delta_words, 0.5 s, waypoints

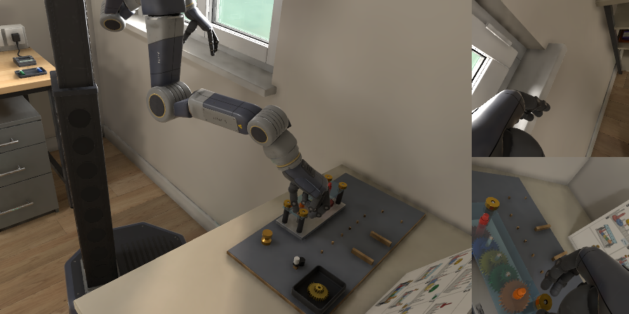R 210 579 724, 0 100 0, 97 0 -24, 23, tips 14 27 124, 23 65 125, 6 65 125, -10 40 60, -21 40 55. L -107 418 1399, -17 98 -1, -98 -17 -7, 96, tips 15 12 123, 21 -106 124, 4 -106 125, -13 -107 122, -28 -104 102. Base. Camera 671, 4 53 85, 100 -8 0

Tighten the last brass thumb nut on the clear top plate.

R left 2 down 4 ccw 44 close 5t501506499i500499500m500498500r500500504l500499504 L right 1 near 1
